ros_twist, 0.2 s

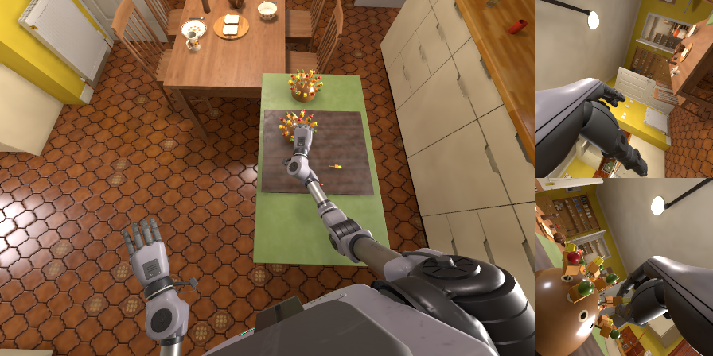R 597 -356 119, 54 -70 -48, 68 2 73, 0, tips 14 36 124, 21 59 125, 5 45 63, -12 43 56, -28 41 51. L 331 315 260, 68 42 -61, -73 29 -62, 96, tips 15 12 123, 26 -105 124, 5 -106 125, -16 -106 122, -40 -102 103. Base. Camera 209 -19 840, 29 -11 -95, -35 -94 0

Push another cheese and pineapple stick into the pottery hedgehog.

right_twist: {linear: {x: 0.003, y: 0.003, z: -0.013}, angular: {x: 0.00, y: 0.00, z: 0.00}}
right_gripper: {position: 0.000}
right_thumb: {thumb_x: 0.000, thumb_y: 0.000, thumb_z: 0.000}
right_index: {index_x: 0.000, index_y: 0.000, index_z: 0.000}
right_middle: {middle_x: 0.000, middle_y: 0.000, middle_z: 0.000}
right_ring: {ring_x: 0.000, ring_y: 0.000, ring_z: 0.000}
right_little: {little_x: 0.000, little_y: 0.000, little_z: 0.000}
left_twist: {linear: {x: 0.000, y: 0.000, z: 0.000}, angular: {x: 0.00, y: 0.00, z: 0.00}}
left_gripper: {position: 0.096}
left_thumb: {thumb_x: 0.000, thumb_y: 0.000, thumb_z: 0.000}
left_index: {index_x: 0.000, index_y: 0.000, index_z: 0.000}
left_middle: {middle_x: 0.000, middle_y: 0.000, middle_z: 0.000}
left_ring: {ring_x: 0.000, ring_y: 0.000, ring_z: 0.000}
left_little: {little_x: 0.000, little_y: 0.000, little_z: 0.000}
cmd_vel: {linear: {x: 0.000, y: 0.000}, angular: {z: 0.00}}
